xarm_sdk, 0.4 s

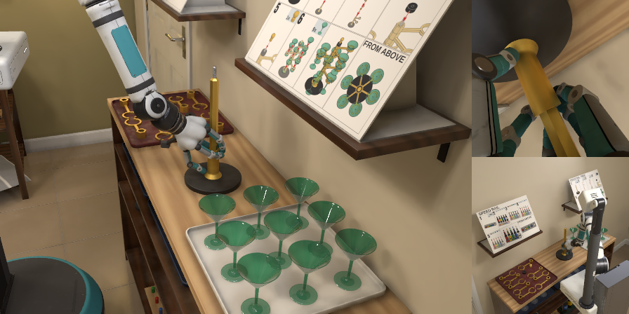R 706 -219 957, 75 14 -65, 64 12 76, 46, tips 0 -73 147, 13 -3 148, 6 8 147, -6 8 147, -14 -2 148. Base. Camera 468 -1360 1587, 22 85 -49, 97 -23 4
arm.set_servo_cartesian([706.2, -219.2, 956.7, 130.7, 0.0, 100.4])
arm.set_gripper_position(250)
arm.move_thumb(0.0, -73.1, 146.9)
arm.move_index(12.8, -2.7, 147.9)
arm.move_middle(6.5, 8.4, 146.9)
arm.move_ring(-6.2, 8.0, 146.8)
arm.move_little(-13.8, -2.5, 148.2)
base.move(0.0, 0.0, 0.0)

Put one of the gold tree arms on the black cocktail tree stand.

arm.set_servo_cartesian([699.5, -221.2, 958.7, 131.0, 0.0, 100.2])
arm.set_gripper_position(339)
arm.move_thumb(0.0, -72.9, 146.4)
arm.move_index(26.1, -8.8, 148.7)
arm.move_middle(14.3, 19.2, 147.3)
arm.move_ring(-14.1, 18.9, 147.3)
arm.move_little(-26.9, -8.3, 148.8)
base.move(-0.2, 0.0, 0.0)
